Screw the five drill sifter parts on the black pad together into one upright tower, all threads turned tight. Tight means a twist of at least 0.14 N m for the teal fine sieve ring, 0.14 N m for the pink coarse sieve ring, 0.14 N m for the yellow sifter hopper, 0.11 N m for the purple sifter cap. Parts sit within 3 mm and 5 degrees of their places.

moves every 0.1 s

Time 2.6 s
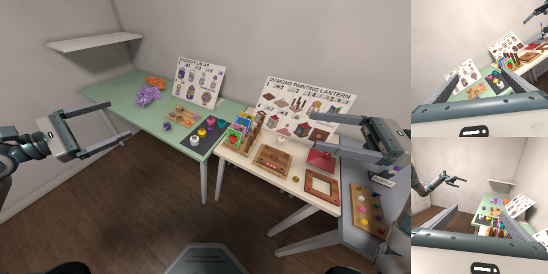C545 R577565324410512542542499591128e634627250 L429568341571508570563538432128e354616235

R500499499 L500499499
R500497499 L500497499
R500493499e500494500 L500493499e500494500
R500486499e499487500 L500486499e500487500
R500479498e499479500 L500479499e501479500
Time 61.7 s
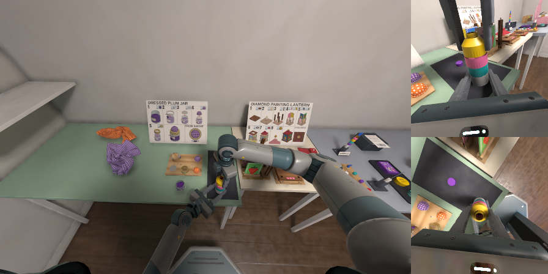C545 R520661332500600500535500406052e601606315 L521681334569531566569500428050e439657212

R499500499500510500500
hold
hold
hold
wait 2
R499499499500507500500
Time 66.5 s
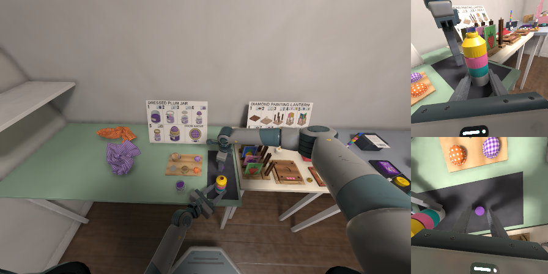C545 R524683366500600500537500593048e594585328 L521681334568531566570500428050e440657211

R500510499
hold
hold
R500499499501500500476
hold
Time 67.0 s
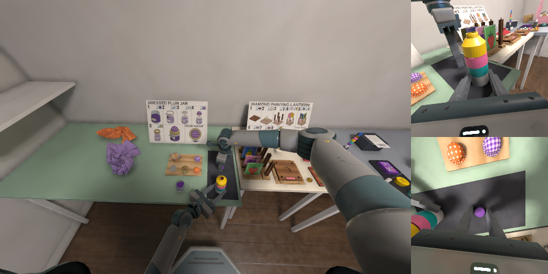C545 R525685366500600500537500593028e594586328 L521681334568531566570500428050e440657211

hold
hold
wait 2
R499493499500499500500
R499485498500495500500
R499475495500483500500
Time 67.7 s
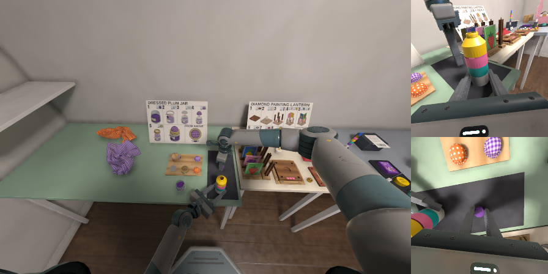C545 R524682366500600501533499594029e594585328 L521681334568531566570500428050e440657211

R498468490500468500500
R498465485499453500500
R497464482499443500500
R497464480499438499500
R497465480500436499500
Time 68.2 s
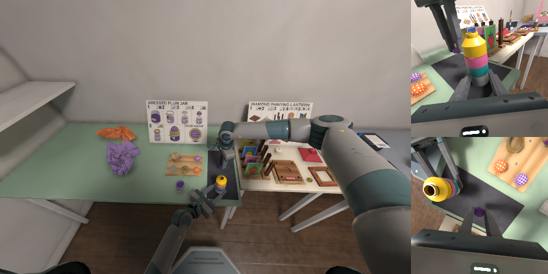C545 R523667360500600501459499591029e598575329 L521681334568531566570500428050e440657211

R497464479500436499500e505469504
R497464480500436500500e503468504
R497464480499436499500
R498466479499435499500
R497472477499435499500
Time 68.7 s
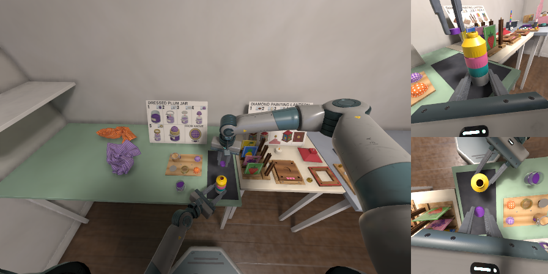C545 R522652351500600501402500518029e601561331 L521682334568531566570500428050e440657211

R496480475500436500500
R495489471500436500500
R495495469500437500500e499489501
R495498467500437499500
R495500467500439499500
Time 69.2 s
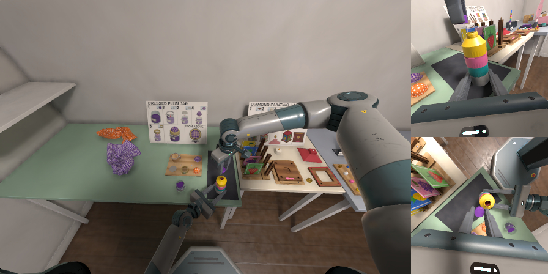C545 R520649339500600501429500429029e601556331 L521682334568531566570500428050e440657212

R496502472500448499500
R497504479500460500500
R498505487499476500500
R499506494
R499504498
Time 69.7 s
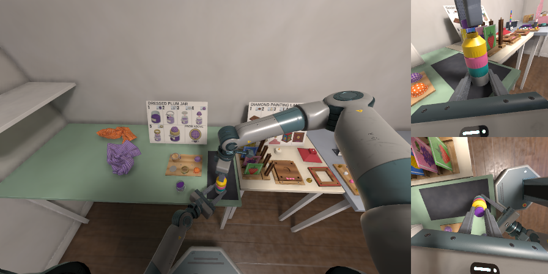C545 R520651332500600500468500405029e599556332 L521682334568531566570500428050e440657212

R499503499
hold
hold
R500499499
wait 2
R500501499501500500500
R500503500
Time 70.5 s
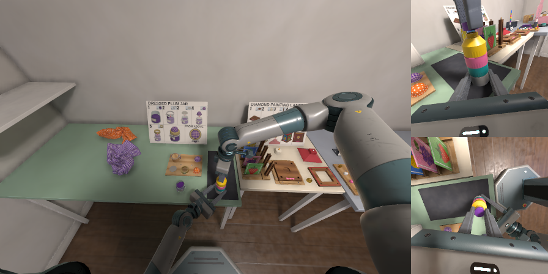C545 R520652332500600500468500405029e599556332 L521682334568531566570500428050e440657212

R500505499
R500506499500503500500
R500504499500517500500
R500502499500534500500
R499500499500551500500e502509499
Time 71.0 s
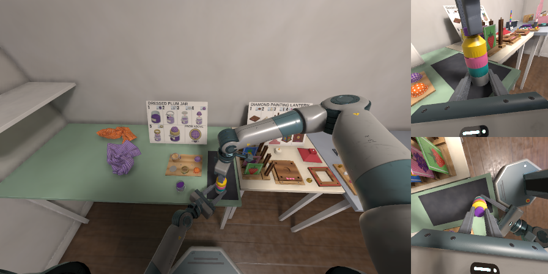C545 R520654332500600500452500412029e600559331 L521682334568531566570500428050e440657212

R499500499500563500500
R499500499500569501500
R499500499500571501500
R499500499500571501500
R499500499500571501500
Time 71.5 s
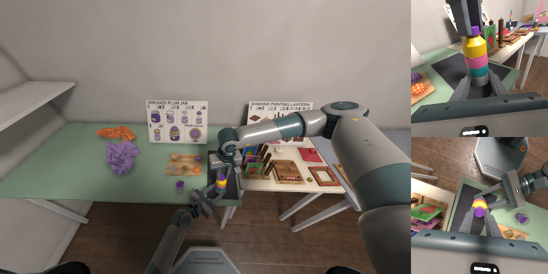C545 R520653332500600500400500493029e601564330 L521681334568531566570500428050e440657211

R499500500500571501500e502515496
R499500500500572501500
R499500500500572500500
R499500500501572500500
R499500500501571500500
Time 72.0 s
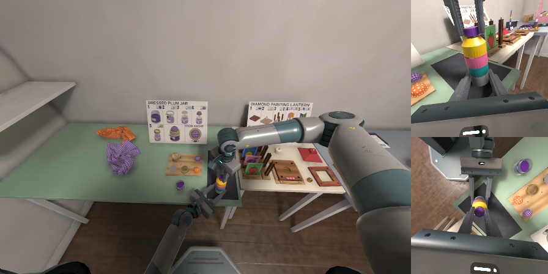C545 R519654332500600500447500585029e602571329 L521681334568531566570500428050e440657212

R500500500501571501500
R500500500501571501500e503517494
R500500500501572500500
R500500500501572500500
R500500500501572500500
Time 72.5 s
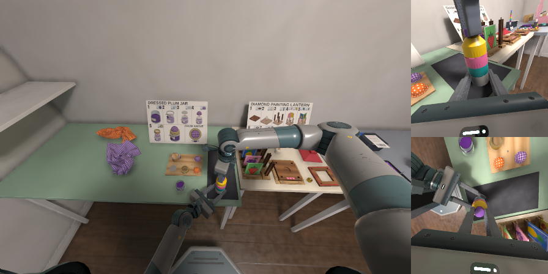C545 R519654332500600500549500587029e603580326 L521682334568531566570500428050e440657212

R500500500501571500500e501518494
R501500500501571500500
R501500500500571500500
R501500500500572500500
R501500499500572500500
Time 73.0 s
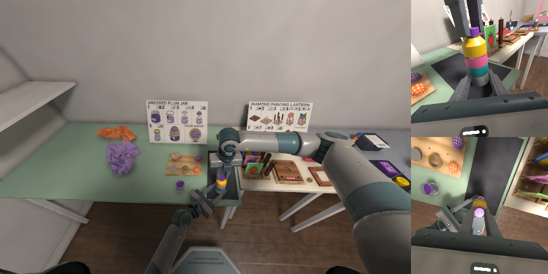C545 R520654332500600500600500498029e604588323 L521681334568531566570500428050e441657212

R500500499501572500500e498519493
R500500499501571500500
R500500499500569500500
R500500499500556500500
R500500499500540500500
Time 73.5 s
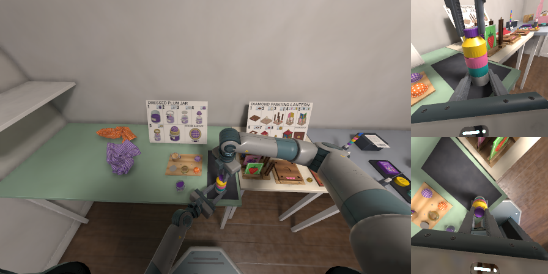C545 R520654332500600500550501413029e603597319 L521681334568531566570500428050e441657212

R500500499500522500500
hold
hold
hold
hold
R500499499500500499510
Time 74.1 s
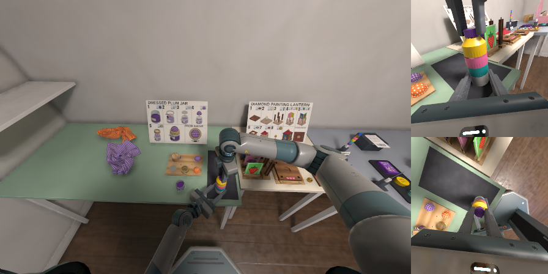C545 R520654332500600500532500405029e603599318 L521681334568531566570500428050e441657212

hold
hold
R499499499
R499499499500491500500
R498499499500476500500
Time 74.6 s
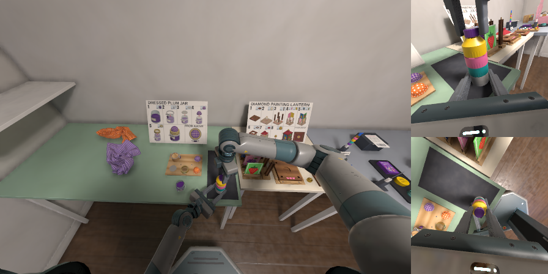C545 R520654332500600500534500406039e602598319 L521681334568531566570500428050e440657211

R498499499500459500500e503485506
R499499499500445500500
R499499499500437500500
R500499499500434500500
R500499499501433500500
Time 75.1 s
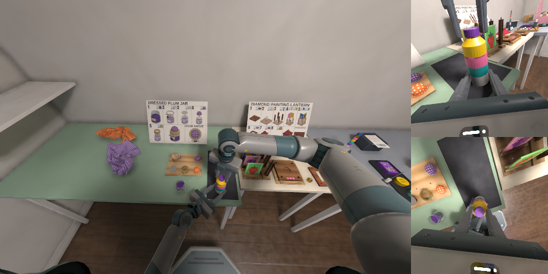C545 R520654332500600500591500458039e603592322 L521682334568531566570500428050e440657212

R500499498500433500500e503478508
R499498499500432500500
R499498499500432500500
R499499499500432500500
R500499499500433500500
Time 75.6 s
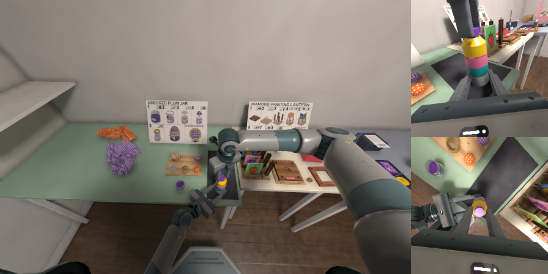C545 R520654332500600501583500556039e604583325 L521681334568531566570500428050e440657211

R500499499500433500500
R499499499500432500500e499481506
R499499499500432500500
R499499499500432499500
R500499499500433499500
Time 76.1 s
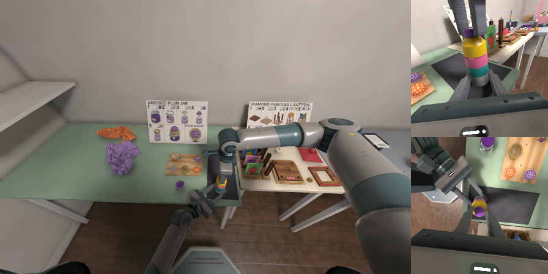C545 R520654332500600500496500600039e603575327 L521681334568531566570500428050e440657211

R500499499500433500500
R499499499500432500500e498481505
R500499499500432500500
R499499499500432500500
R499499499500433499500
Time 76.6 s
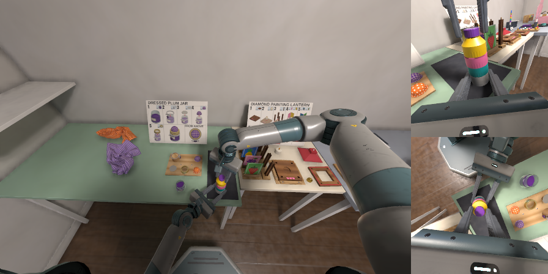C545 R520654332500600500413499549039e602568329 L521681334568531566570500428050e440657211

R499499499500440499500
R499499500500454500500
R500499499500471500485
hold
hold
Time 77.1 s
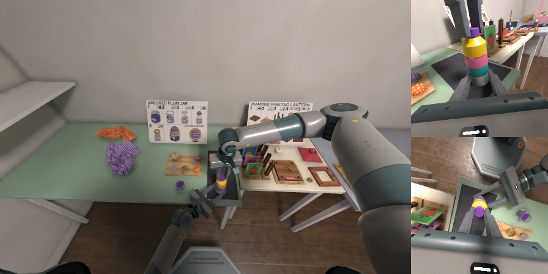C545 R520654332500600500401500488029e601564330 L521681334568531566570500428050e440657211

hold
R500499499500508500500
R500499499500524500500
R500499499500542500500e501508498
R499499499500556500500
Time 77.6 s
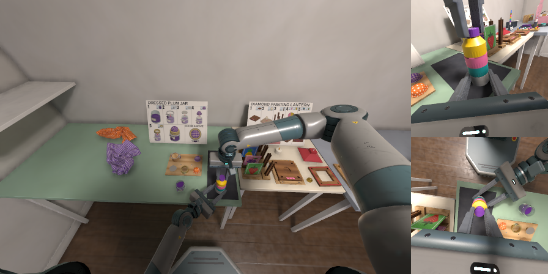C545 R520654332500600500401500511029e602566330 L521681334568531566570500428050e440657211

R499499499500564500500
R499499499500567500500
R500499499500568500500e503515496
R500499499500569501500
R500499499500569501500
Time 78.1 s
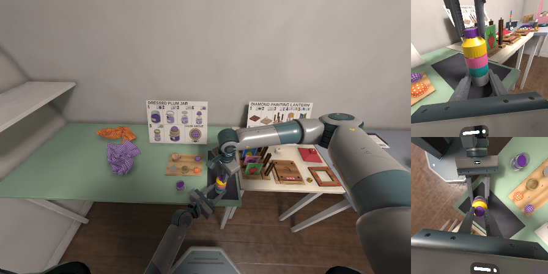C545 R520654332500600500455500589029e603573328 L521682334568531566570500428050e440657211

R500499499500569500500
R499499499500569500500e501515496
R499499499500569500500
R499499499500569501500
R499499499501568501500
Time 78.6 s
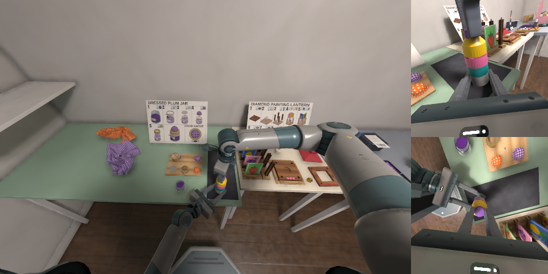C545 R520654332500600500554500584029e603580326 L521681334568531566570500428050e440657211

R500499499501568501500
R500499499500569500500e500517494
R500499500500569500500
R499499500500569500500
R499499500500565500500
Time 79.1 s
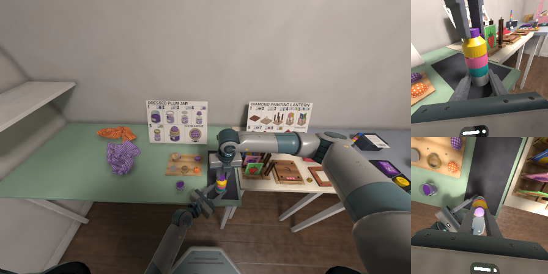C545 R520654332500600500600500497029e603588323 L521682334568531566570500428050e441657211

R500499499500558500500
R500499499501551500500
R500499499501548500500e500512495
R500499499501547500500
R499499500500547500500
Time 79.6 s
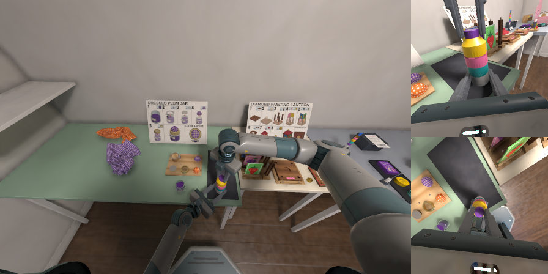C545 R520654332500600501568500426029e603595320 L521681334569531566569500428050e440657212

R499499499500538500500
R499499499500524501500
R499499499
hold
hold
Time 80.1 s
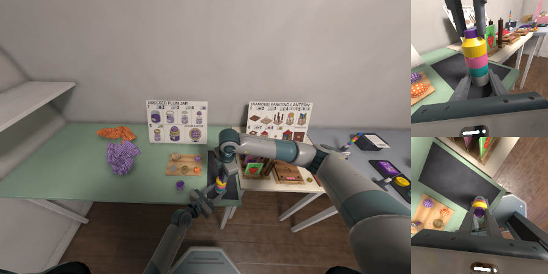C545 R520654332500600500539500408030e603598319 L521681334569531566569500428050e439657212

hold
R499499499500501500522 L500499500500499500526
hold
hold
hold
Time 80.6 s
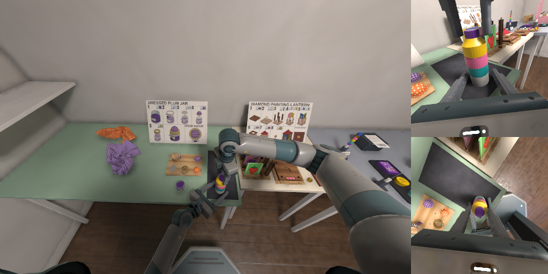C545 R520654332500600500538500408051e602598319 L521681334568531566570500428076e440657212

R500495499500498500503 L497498496
R500488499500496500500 L493496492
R501477498500491499509 L486493486501500500504
R501467494500486499500e503476511 L479490480
R504460486501481500511e506467512 L473486473500500500506
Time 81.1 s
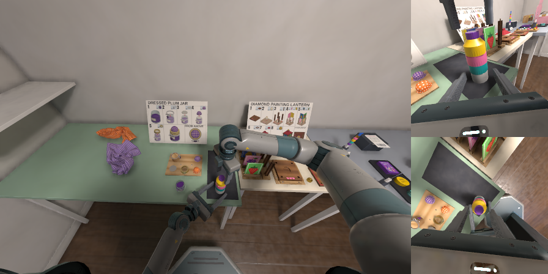C545 R520648332500600500547500412063e602594321 L517680330568531567570500429080e437656207

R509459476501476500500e513457511 L469482469
R513464470500475500506e516456508 L470480470500500500504
R513472472499479499500e513466505 L475482475
R509482479499485499500 L483488483
L491494491
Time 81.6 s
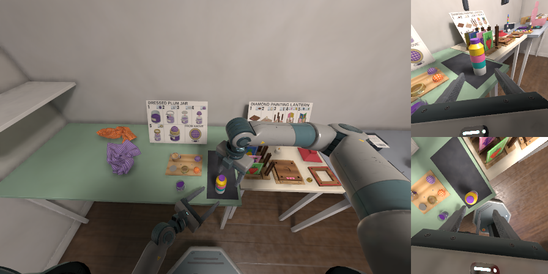C545 R524634322500600501572501431080e608579325 L506673319568531567570500429090e427651196

R501496495
hold
hold
L500499499
hold
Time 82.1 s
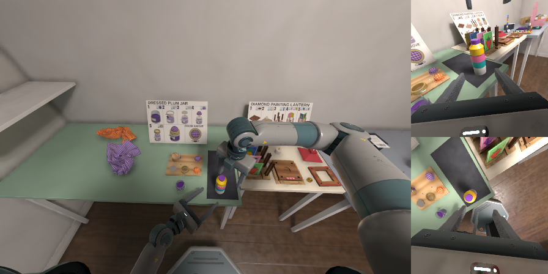C545 R525633321500600501574500433080e608578324 L505672318568531567570500429090e426651195

hold
hold
hold
hold
hold
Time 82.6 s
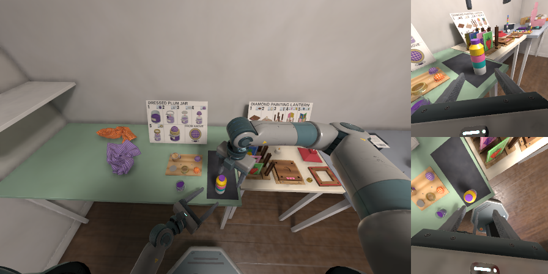C545 R525633321500600501574500433080e608578324 L505672318568531567570500429090e426651195

done
